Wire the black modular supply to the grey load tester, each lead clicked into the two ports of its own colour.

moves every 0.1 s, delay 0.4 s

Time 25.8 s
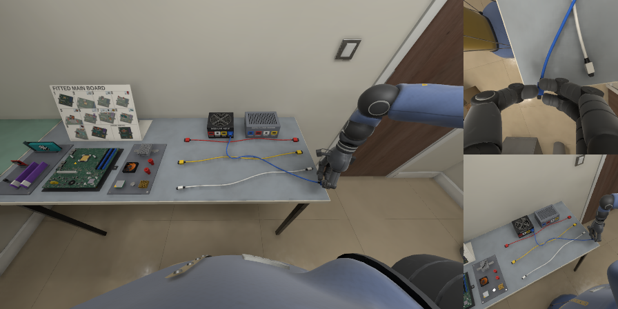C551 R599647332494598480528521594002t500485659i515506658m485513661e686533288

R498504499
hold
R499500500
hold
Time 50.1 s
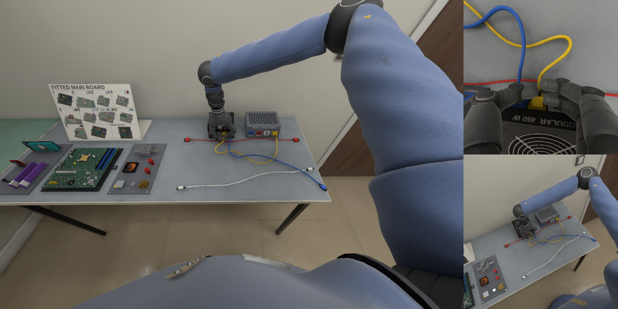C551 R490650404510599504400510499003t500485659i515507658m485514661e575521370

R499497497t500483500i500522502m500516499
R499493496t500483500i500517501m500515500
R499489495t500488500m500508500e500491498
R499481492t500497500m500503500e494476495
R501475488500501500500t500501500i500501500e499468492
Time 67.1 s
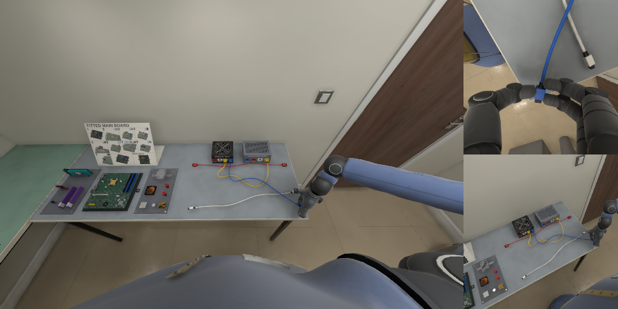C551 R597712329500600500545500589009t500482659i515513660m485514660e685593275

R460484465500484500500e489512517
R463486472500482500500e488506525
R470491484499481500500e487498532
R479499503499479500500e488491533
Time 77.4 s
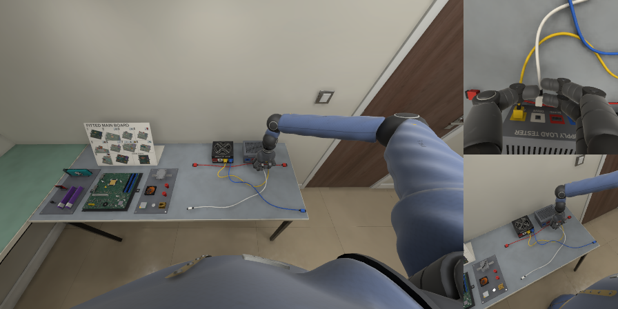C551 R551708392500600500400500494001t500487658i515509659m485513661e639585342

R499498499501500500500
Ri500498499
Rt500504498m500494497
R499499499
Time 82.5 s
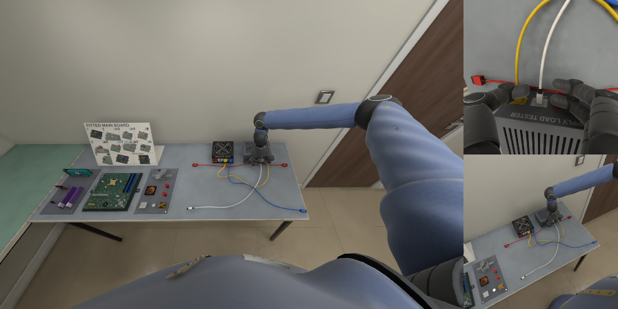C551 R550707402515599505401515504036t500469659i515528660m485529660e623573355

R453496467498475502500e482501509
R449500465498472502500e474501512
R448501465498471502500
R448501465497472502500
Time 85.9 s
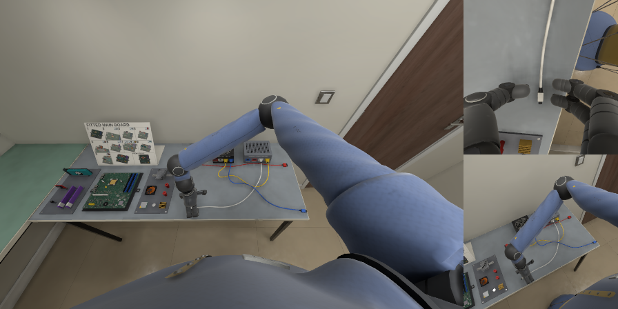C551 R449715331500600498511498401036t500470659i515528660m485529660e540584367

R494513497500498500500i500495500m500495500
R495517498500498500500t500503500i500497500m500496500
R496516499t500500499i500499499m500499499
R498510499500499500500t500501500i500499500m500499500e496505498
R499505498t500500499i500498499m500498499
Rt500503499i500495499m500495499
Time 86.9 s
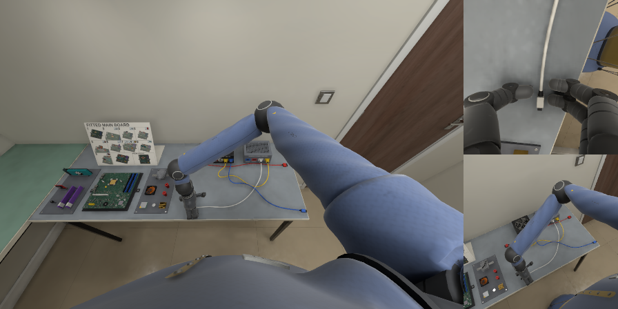C551 R447722331500600498515498401024t500476657i515523659m485523659e537588366

R498500498500501500500t500503500i500496500m500496500
Rt500504500i500495500m500496500
R498500498500501500500t500504499i500495499m500495499
Rt500504499m500495499
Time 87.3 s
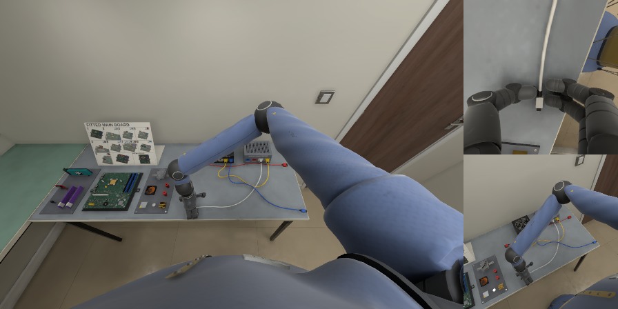C551 R447722330500600497515497401011t500482655i515516657m485517657e537588366

Rt500505499i500496499m500495499
R499500499m500495499
Ri500496499m500494499
Rt500505499i500495499
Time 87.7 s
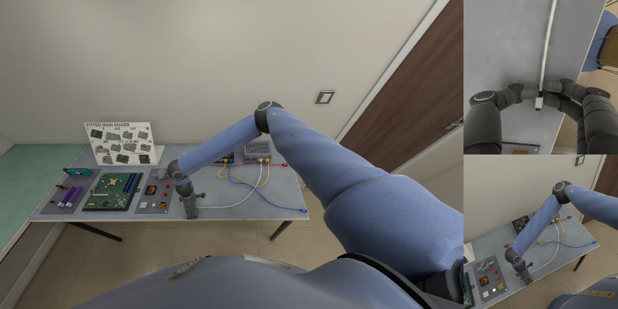C551 R446722330500600497514497401005t500485655i515512657m485514658e537589366

hold
Rt500506498m500493498
hold
hold
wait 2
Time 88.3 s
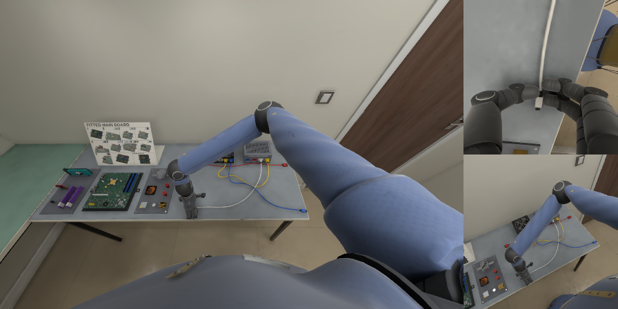C551 R446722330500600497514497401002t500487656i515510658m485513659e537589366

hold
R499500499
R500498500
R500493500
R500485500t500505498
R499478505500502500500t500503500i500498500m500495499
R498475512501507500500t500502500m500496499
R498477523501515499500
R497481534501523499500t500503499
R497485542501528499500i500497499m500495498e512494503
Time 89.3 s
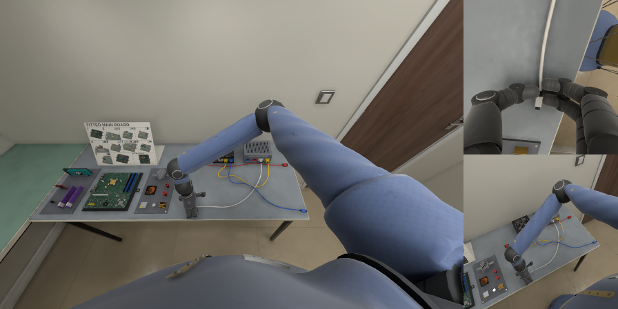C551 R447719330500600497514497401002t500486657i515510659m485513659e538587366

R498488545501531500500t500505498i500496498m500494497e512497502
R503490545501533500500t500506497i500495497e515499502
R511492542501533499500t500507497i500495497m500493497
R519493538501533499500t500507496i500494497m500492496
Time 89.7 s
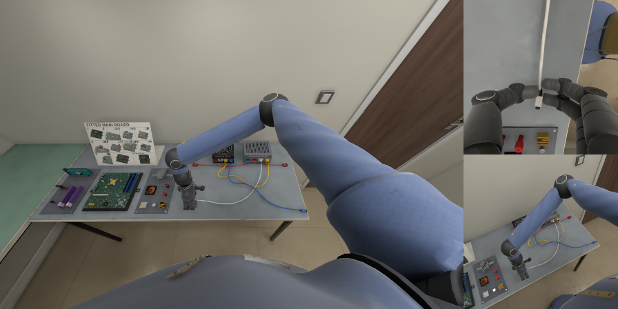C551 R446709342500600498488498401003t500486658i515511660m485513660e542581368

R526495535501533500500t500508496i500494497m500491496
R531497532501532500500e534501501
R534497531501532500500i500494497e529487503
R535497531500531500500e531487502
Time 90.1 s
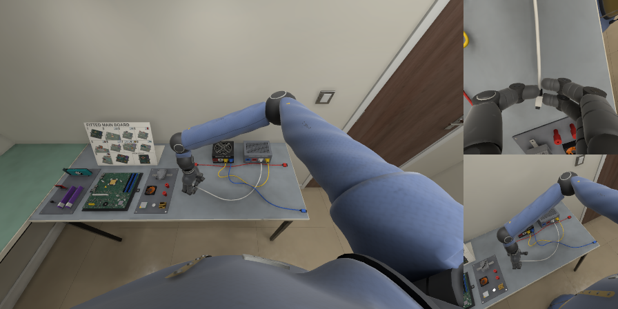C551 R448706358500600499448499414002t500486658i515510660m485513660e547581369

R538497530500529500500e534494500
R538500527500526500500
R535501527500522499500
R527506524500516499500
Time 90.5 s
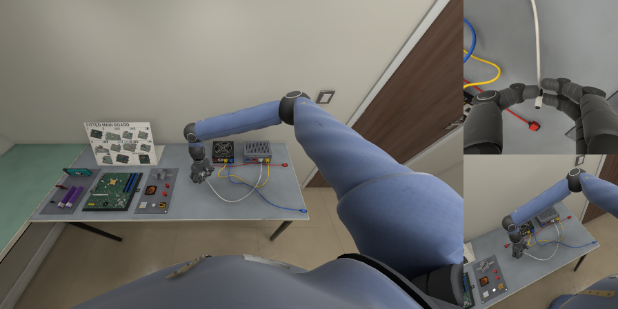C551 R460705373500600500415500448001t500487658i515509660m485513661e560580369

R517511521501510500500t500507496i500495497
R508513518501505500500t500504498i500497498m500494497
R502512514t500503499i500498499m500495498
R499508508
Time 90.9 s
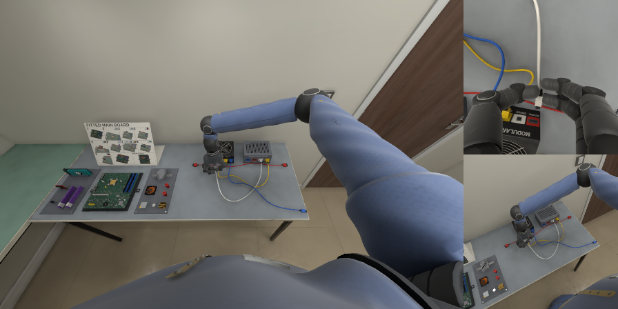C551 R476705385500600500401500484001t500487658i515509660m485513661e575579369

R499504504
Rt500504498
hold
hold
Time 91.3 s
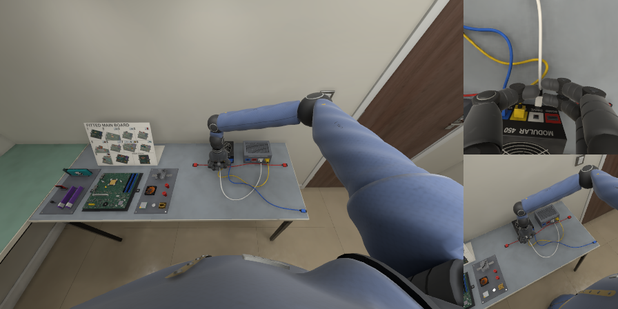C551 R480710393500600500400500494002t500486658i515509660m485513661e577582368

R499499499500501500500
hold
hold
hold
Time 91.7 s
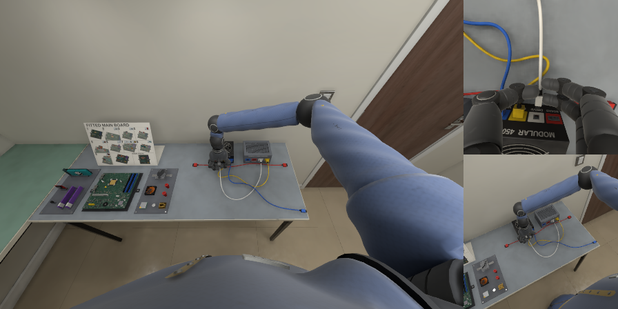C551 R481711395500600500400500494002t500486658i515510660m485513661e576583368

R499500503501500497500
R499501508501501495500
R498501512502502494500i500497498m500494497
R499501513502502494500
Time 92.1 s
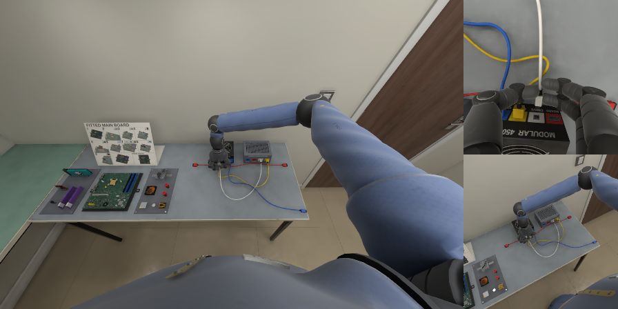C551 R481712395500600500400500495002t500486658i515510660m485513661e576583367

R499500511501501496500
R499499509
R499499508502500499500
R499499507
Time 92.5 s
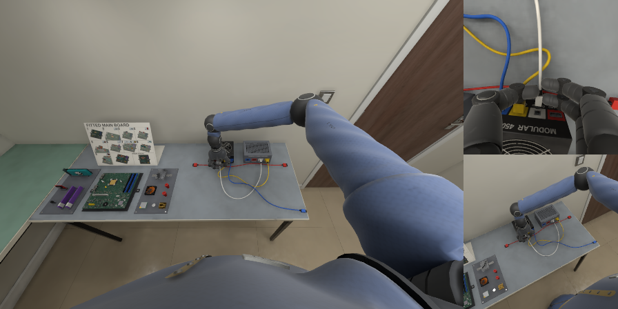C551 R481712399506600502400506497002t500486658i515510660m485513661e571583368

R499500507502500500500t500505497i500496498m500493497
R499500507502500500500t500506497e499498500
Rt500507496i500495497m500492496e497496501
R499499506501500500500t500508496i500494497m500491496
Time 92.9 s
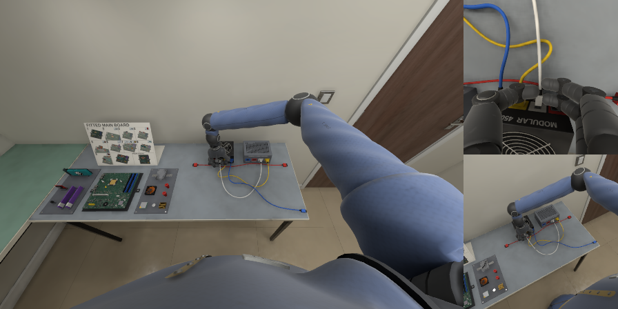C551 R481713402509600503400509497002t500486658i515509660m485513661e566582369

Rt500509495i500494496m500491495
R500498506
hold
R499498506500502498500
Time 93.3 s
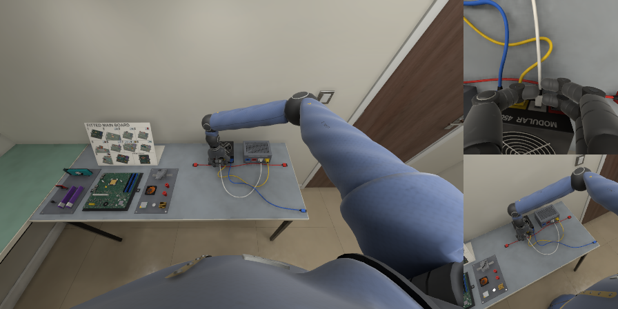C551 R480713403509599505400509498002t500486658i515509660m485512661e565582370

R498499507501504496500
R497499507501505494500
R497499508501506493500e470495501
R497498510501505494500e469490502
R497498511501503496500e475488502
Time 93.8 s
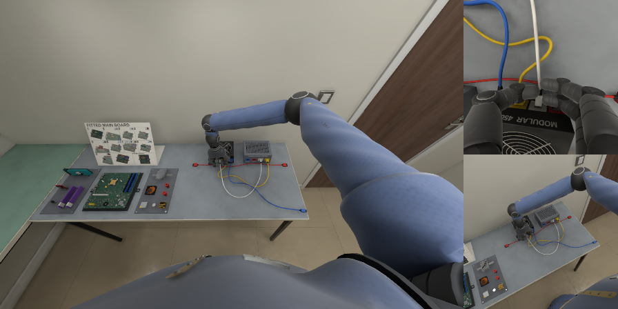C551 R480713404510599505401510499001t500486658i515508659m485512660e564582370

Re484494501
hold
R499498506500500499500
R499498503
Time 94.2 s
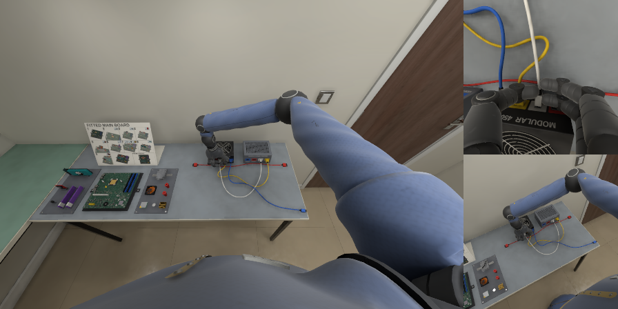C551 R480713404518598505402518506001t500486658i515507659m485512660e555580370

hold
R498498503
hold
hold
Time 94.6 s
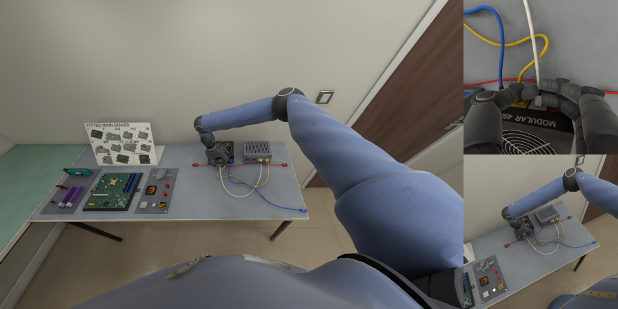C551 R480714405520598506402519508001t500485658i515507658m485512660e553578371

R497498504500501498500
R497498506500502497500
R497498508500502498500
R497498510
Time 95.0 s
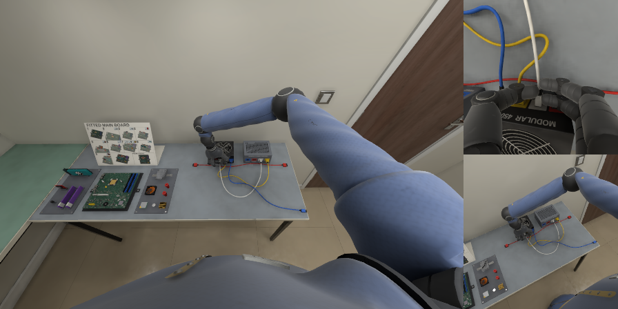C551 R480713404520598506402520508001t500485658i515507658m485512660e553578370

R498498511501501499500
hold
R498498509
R498498507
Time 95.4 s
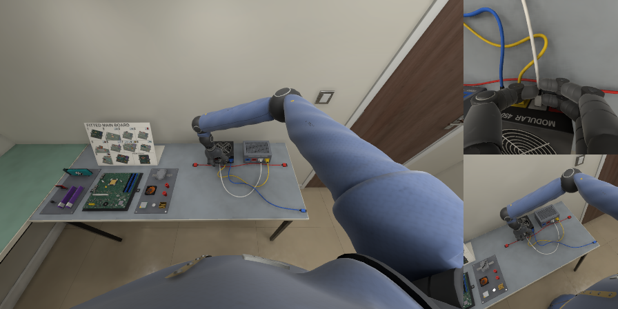C551 R480713405523597506403522510001t500485658i515507658m485511660e550578370

R498498505e492496501
R498498503e492493501
hold
hold
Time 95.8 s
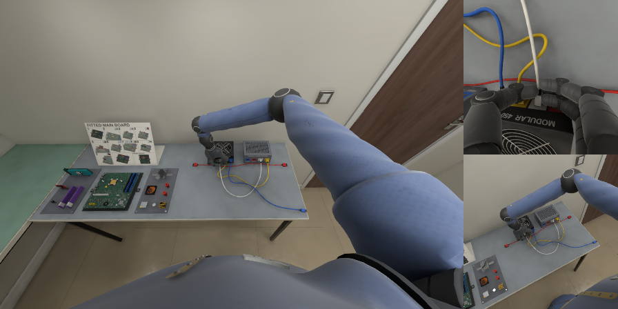C551 R480714405523597506403522511001t500485658i515506658m485511660e550579371

R498498503
hold
Rt500510495i500497498m500492496
R498499501t500503497i500504500m500499498
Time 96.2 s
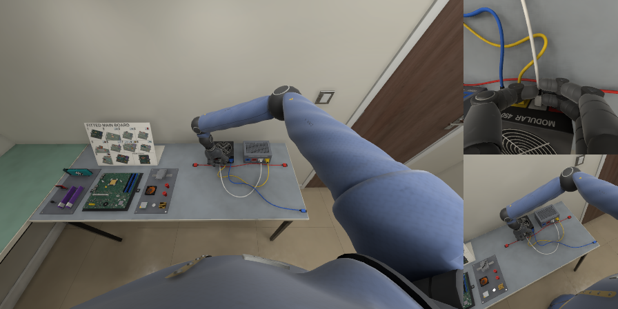C551 R480713404523597506403522511001t500485658i515506658m485512660e549576370

R498498499t500491500i500517502m500512500
R497497498t500481502i500525502m500519500
R497496497t500480502i500523501m500521500
R498493496m500519500
R499489496t500495500i500506500m500514499
R499482493m500504500e497479503
R499476490499499500500t500501499m500498500e497470504
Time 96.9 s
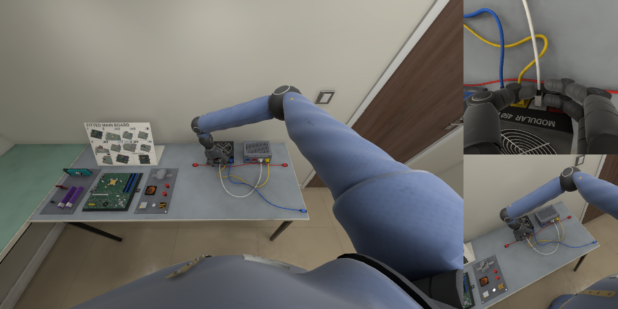C551 R480713404523597506403523511020t500477658i515520660m485520660e549576370

R495471489499494501500m500495500e501471504
R491473490499488501500m500496500
R487479494498480502500
R482487498498473504500
